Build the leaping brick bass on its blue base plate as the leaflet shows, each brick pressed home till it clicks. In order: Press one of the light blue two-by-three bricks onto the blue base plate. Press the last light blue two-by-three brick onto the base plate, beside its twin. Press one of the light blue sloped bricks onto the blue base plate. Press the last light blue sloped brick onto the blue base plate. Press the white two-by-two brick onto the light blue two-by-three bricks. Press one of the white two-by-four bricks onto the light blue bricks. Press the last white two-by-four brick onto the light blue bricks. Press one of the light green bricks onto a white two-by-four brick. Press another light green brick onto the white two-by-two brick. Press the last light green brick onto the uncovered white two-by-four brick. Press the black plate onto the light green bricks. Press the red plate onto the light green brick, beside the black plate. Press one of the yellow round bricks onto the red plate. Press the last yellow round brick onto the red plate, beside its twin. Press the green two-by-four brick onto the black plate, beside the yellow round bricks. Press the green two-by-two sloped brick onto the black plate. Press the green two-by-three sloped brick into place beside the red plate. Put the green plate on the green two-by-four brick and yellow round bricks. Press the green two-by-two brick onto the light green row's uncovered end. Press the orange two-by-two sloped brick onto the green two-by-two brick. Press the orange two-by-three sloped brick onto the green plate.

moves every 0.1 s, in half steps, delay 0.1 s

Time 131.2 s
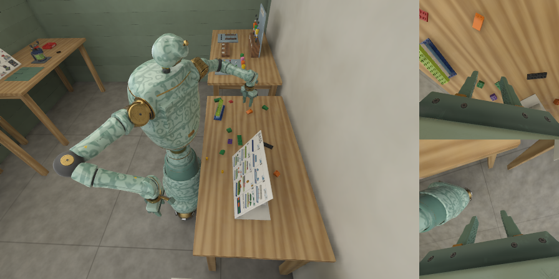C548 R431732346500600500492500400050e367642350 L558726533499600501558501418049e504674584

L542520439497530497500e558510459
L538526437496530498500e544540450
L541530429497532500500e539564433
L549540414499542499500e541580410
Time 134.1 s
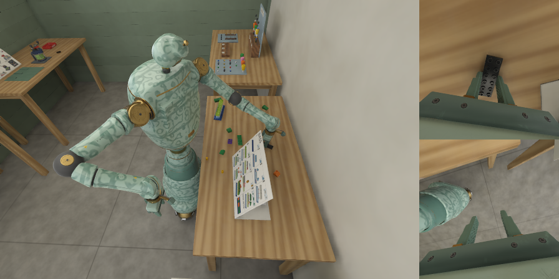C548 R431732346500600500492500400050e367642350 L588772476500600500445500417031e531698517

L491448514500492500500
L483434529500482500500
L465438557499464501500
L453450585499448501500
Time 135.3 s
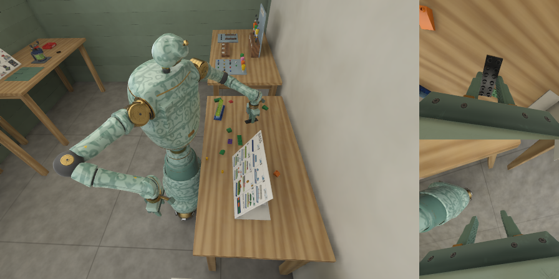C548 R431731346500600500492500400050e367642350 L564750518501600499535499406031e513690568

L489498515501488501500
hold
hold
hold
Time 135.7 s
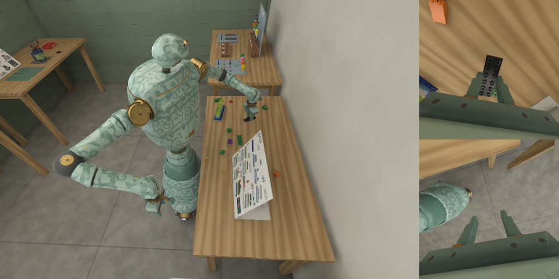C548 R431731346500600500492500400050e367642350 L562749521500600500543500410031e511687573

B499498505
B495492518
B490483537
L497496500499500499500 B487476553
B485472561
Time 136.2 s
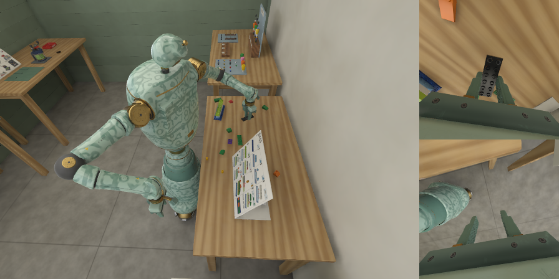C548 R435731345500600500497500400050e370642346 L556750526500600500547500412031e502687575

B485472561
B487475554
B490482539
B495491520
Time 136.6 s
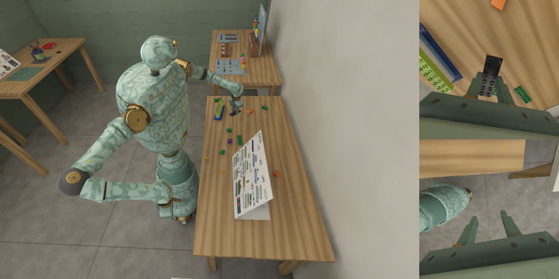C548 R445732340500600500514500401050e382642331 L534749540501600499561499421031e473687579

L501502501
hold
hold
hold
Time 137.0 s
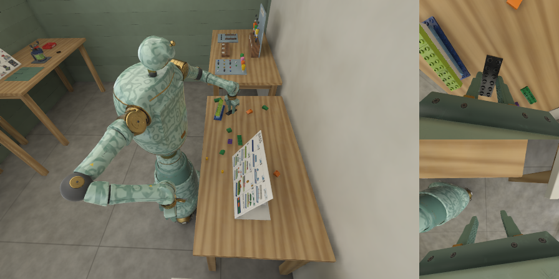C548 R448731340500600500517500401050e384642328 L530750543501600500564499423031e467687580

hold
hold
hold
L490498509500498500500
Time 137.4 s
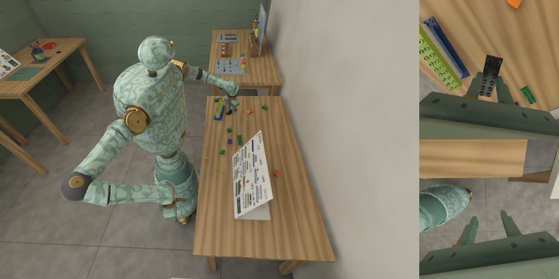C548 R447732340500600500517500401050e384642328 L530749543501600500564499423031e467687579

L477494523500492500500
L459492542500472500500
L446490559500450503500e439466533
L431490570500436503500e416474529
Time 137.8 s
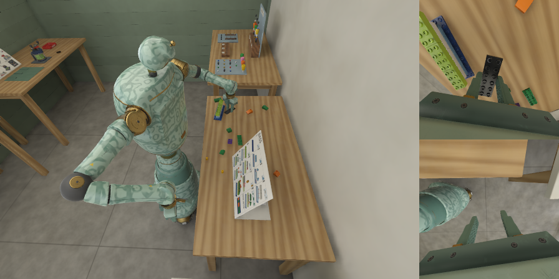C548 R447732340500600500517500401050e384642328 L525749547501600500571499429031e462683583

L422494572501432501500
L425508564501440501500
L439520552501452501500
L464530529501472501500
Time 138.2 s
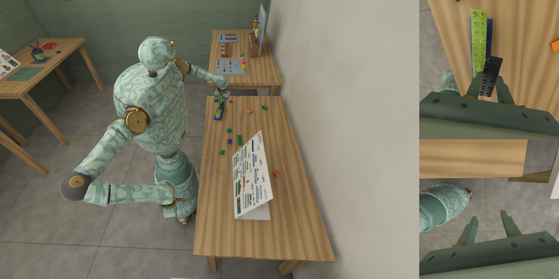C548 R447731340500600500517500401050e384642328 L511748562500600499594500467031e444680587

L488532511
L499522501
hold
L499500499
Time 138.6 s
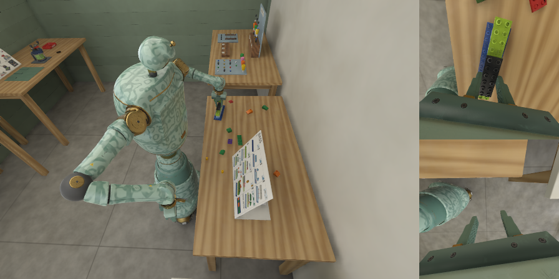C548 R447731340500600500517500401050e384642328 L506753565499600500598501479031e439683586

hold
hold
L501502499
L503506497
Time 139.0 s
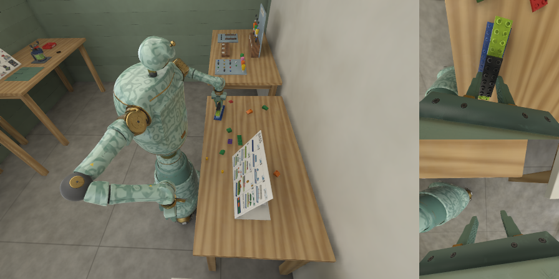C548 R447731340500600500517500401050e384642328 L506754565500600500598500479031e438683585

L503508500
L501508501
L500506503
L498506504
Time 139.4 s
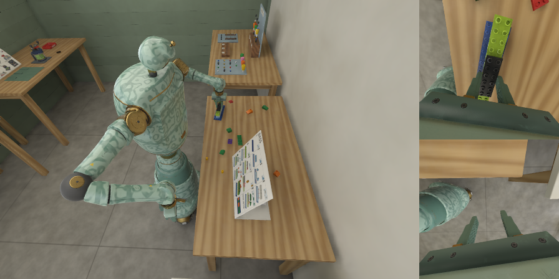C548 R447732340500600500517500401050e384642328 L506756565500600500598500479031e439683585

L500506503
L500506500499498499500
hold
L500502500
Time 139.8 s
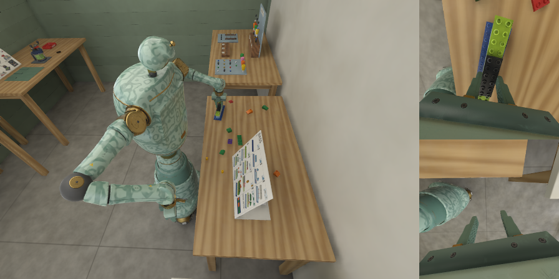C548 R447732340500600500517500401050e384642328 L506756565500600500598500479031e439684585

hold
hold
L499500499500500500510
hold
L500500500
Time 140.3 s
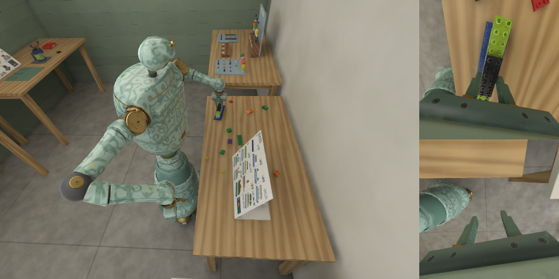C548 R447732340500600500517500401050e384642328 L506756565500600500598500479041e439684585

hold
L500492500
L500478500
L500472500
L499482499
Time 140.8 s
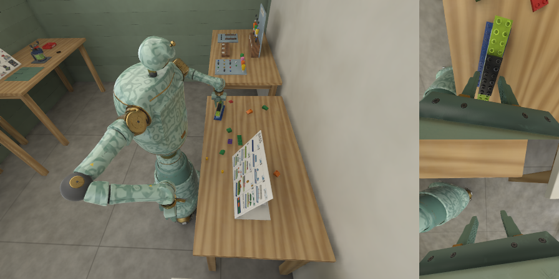C548 R447731340500600500517500401050e384642328 L506754565500600500598500479041e438683585

L500492500
hold
hold
hold
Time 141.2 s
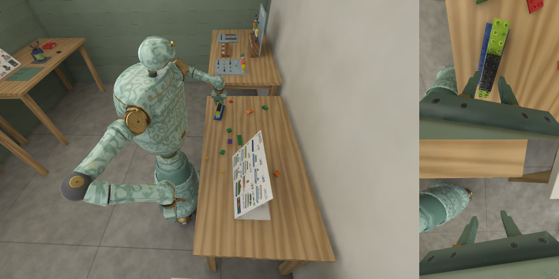C548 R447731340500600500517500401050e384642328 L506752565500600500598500479041e439682586

L497500500500500500467
hold
L500500500
hold
L500504500
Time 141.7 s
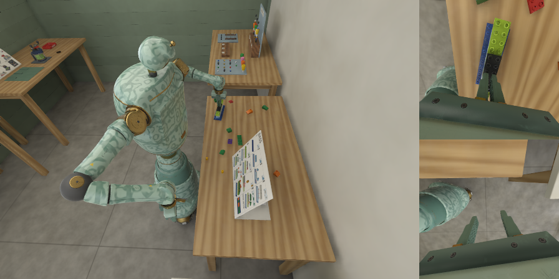C548 R447731340500600500517500401050e384642328 L506752565500600500598500479006e438682586

L500512500e499512493
L500516500
L500516500
L499518501
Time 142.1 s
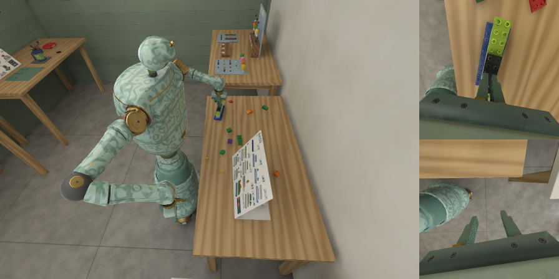C548 R447731340500600500517500401050e384642328 L506754565500600500598500479006e438683585

L499522501
L499524501
L499528501
L499526501
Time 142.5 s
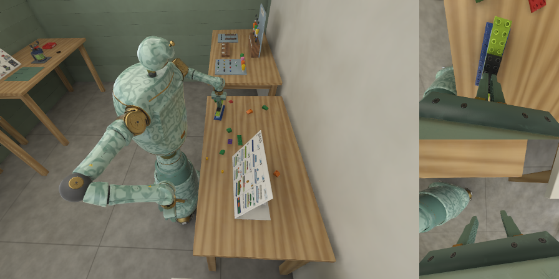C548 R447732340500600500517500401050e384642328 L506754565501600501598499479006e438684585

hold
L499518501
L499504501
L499498501
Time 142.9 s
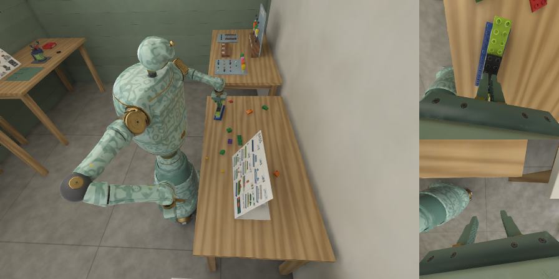C548 R447732340500600500517500401050e384642328 L506755565500600500598500479006e439684585

hold
L499498499500500500500
hold
hold
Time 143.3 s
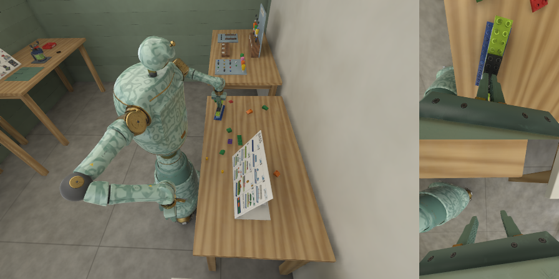C548 R447731340500600500517500401050e384642328 L506754565500600500598500479006e438683585

L501506501
L500512503
L500516503
L500522503
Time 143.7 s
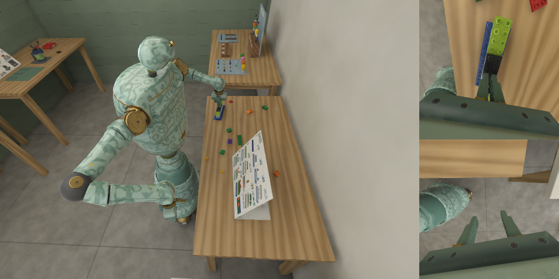C548 R447732340500600500517500401050e384642328 L506755565501600500598500479006e439683585

L500526503
L500528503
hold
hold
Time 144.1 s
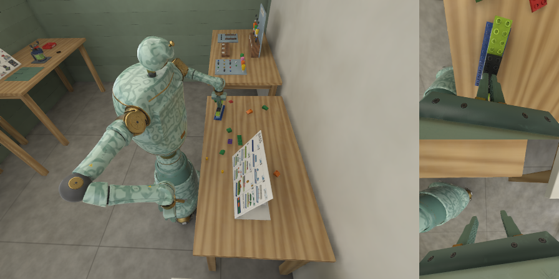C548 R447732339500600500517500401050e384642328 L506755565500600500598500479006e439683585

L500514503
L499500501
L499498501
hold
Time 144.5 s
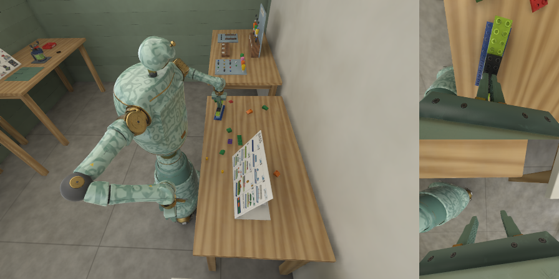C548 R448732340500600500517500401050e384642328 L507754565500600500598500479006e439683585

hold
L500498500
hold
hold
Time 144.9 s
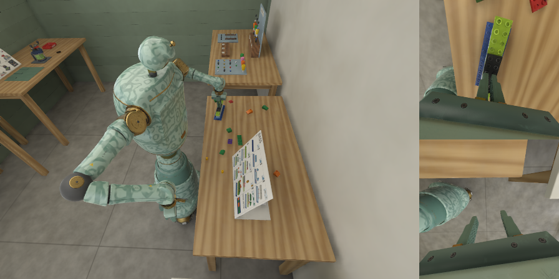C548 R447731340500600500517500401050e384642328 L506754565500600500598500479006e439683585

L500484500500500500540
L503470503500498500540
L514462519500486500526
L529466541499472501500e518486508
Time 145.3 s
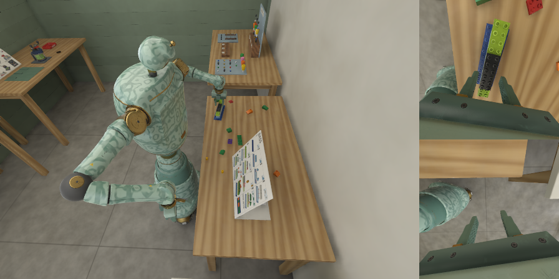C548 R447731340500600500517500401050e384642328 L507750566500600500598500481046e439681586

L550478568499460501500
L567496585500454500500
L575510596500452500500
L575518599500452500500e571500496
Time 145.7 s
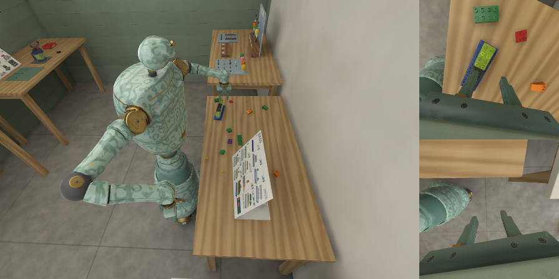C548 R447731340500600500517500401050e384642328 L518747580500600499600500509049e446678588

L566524602501452499500e570508488
L555534598503456497500
L538552576503466497500
L521566551501480499500
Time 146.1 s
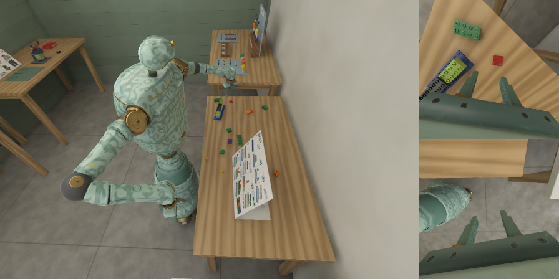C548 R447731340500600500517500401050e384642328 L531753600500600499591501541049e461679586

L507560523501490499500
L502542509
L500522500
hold
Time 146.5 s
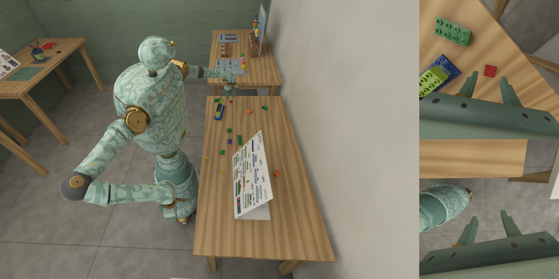C548 R447731340500600500517500401050e384642328 L532764604500600499588500547049e468685581

hold
hold
L501508501
L504516502
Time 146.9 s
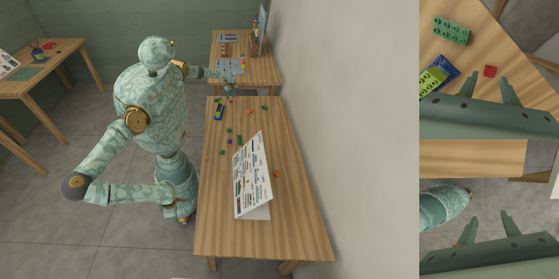C548 R447731340500600500517500401050e384642328 L533764604500600500588500547049e468685580

L504530502
L501540501
L499536501
L500522500503500500460
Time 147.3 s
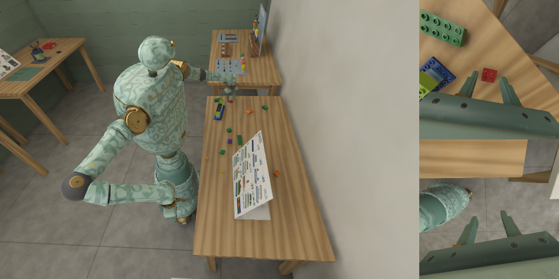C548 R447731340500600500517500401050e384642328 L533771604500600499589500547049e472688577

L499508501503500500460
L500502500500500500462
hold
L500498500
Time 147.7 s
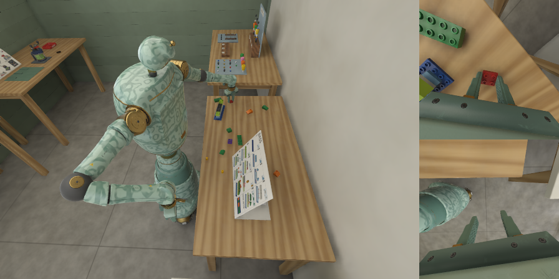C548 R447731340500600500517500401050e384642328 L533773605500600500589500546031e473689575

L499484499
L499462499
L498428494500502500500
L494404487500510500500
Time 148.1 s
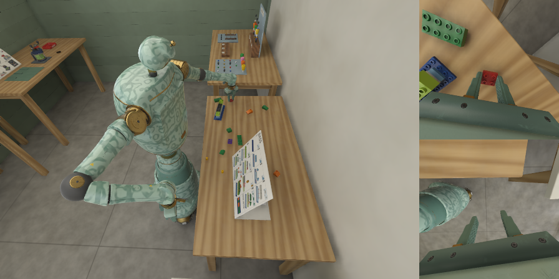C548 R447731340500600500517500401050e384642328 L533768604500600500589500547031e471688577

L481408466499526501500
L464426444499542501500e436462536
L442448429499556501500e422480524
L425462425499564501500
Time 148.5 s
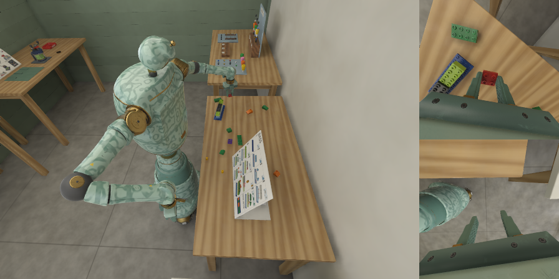C548 R447732340500600500517500401050e384642328 L528750597501600501596499527031e460679586

L420480432499562501500
L427498445499554501500
L445520463499538501500
L466534480499524501500
